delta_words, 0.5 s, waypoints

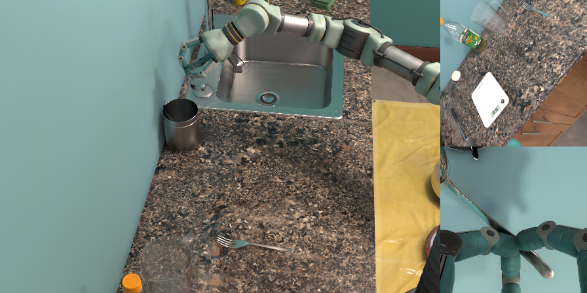R -131 1014 1301, -81 54 -20, -26 -65 -71, 1, tips 0 -4 131, 10 5 133, -11 3 133. L 461 944 635, -80 50 33, 49 23 84, 142, tips 0 82 147, 71 -41 147, -71 -41 147. Camera 2196, -2 71 70, 100 3 0

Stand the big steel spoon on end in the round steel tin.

R left 27 up 2 near 20 tipnear 14 cw 10 tipleft 3 close 1t500500500i494498497m507499495 L down 1
